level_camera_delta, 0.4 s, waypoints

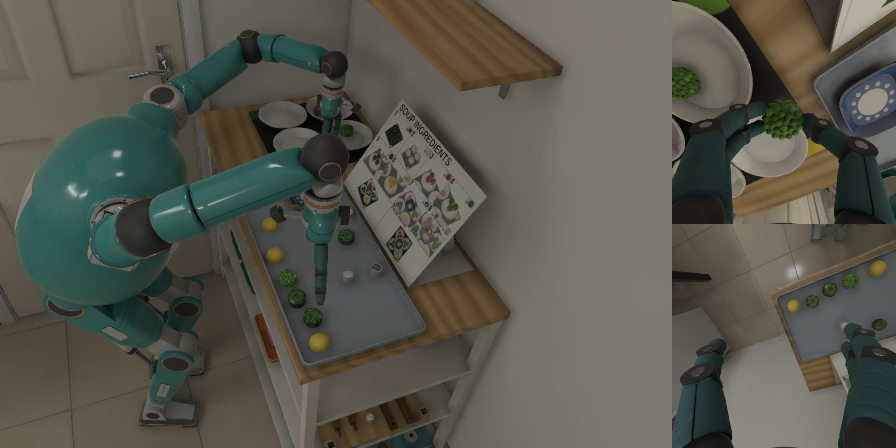R 19 727 654, 0 100 0, -7 0 100, 126, tips 0 -75 146, 12 74 147, -12 74 147. L 44 938 1339, 0 100 -1, -27 -1 -96, 38, tips 0 28 145, 12 -27 146, -12 -28 146. Base. Camera 1039, 5 69 72, 100 -7 0

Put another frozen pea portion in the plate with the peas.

R500500500 L574507586501515500485t500495499i500504499m500505499
